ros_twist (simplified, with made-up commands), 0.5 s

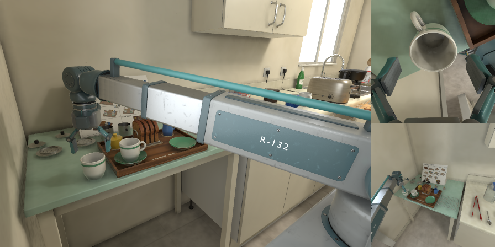R 679 325 95, 0 0 -100, -47 -88 0, 90. Base. Camera 20 427 398, 77 -55 -33, -58 -82 1

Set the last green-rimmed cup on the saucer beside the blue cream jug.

twist: {linear: {x: 0.001, y: 0.000, z: -0.047}, angular: {x: 0.00, y: 0.00, z: 0.04}}
gripper: {position: 0.090}
cmd_vel: {linear: {x: 0.000, y: 0.000}, angular: {z: 0.000}}
